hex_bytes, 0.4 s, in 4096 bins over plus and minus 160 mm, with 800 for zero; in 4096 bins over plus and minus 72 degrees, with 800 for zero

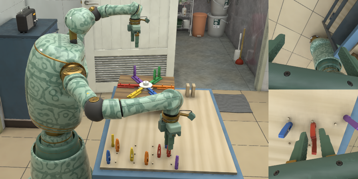R 146 791 1090, 0 100 1, 29 1 -96, 24. L 6 647 1972, -1 100 0, 21 0 -98, 110. Base. Camera 864, 0 44 90, 100 -1 0

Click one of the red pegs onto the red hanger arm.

8028028787FF7FB800C7F800800800800800800000800800800
